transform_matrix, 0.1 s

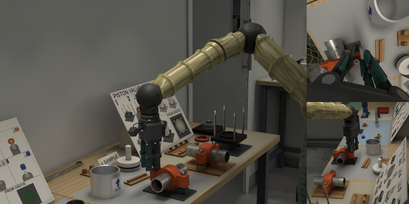R 682 -172 97, 0 0 -100, 67 -74 0, 26. Camera 169 1319 683, 31 -92 -23, -95 -31 -2
matrix: 0.743 0.670 0.001 0.682 0.670 -0.743 0.004 -0.172 0.003 -0.002 -1.000 0.097; gripper: 0.026

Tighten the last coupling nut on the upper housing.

matrix: 0.410 0.912 -0.001 0.676 0.912 -0.410 0.005 -0.167 0.004 -0.002 -1.000 0.096
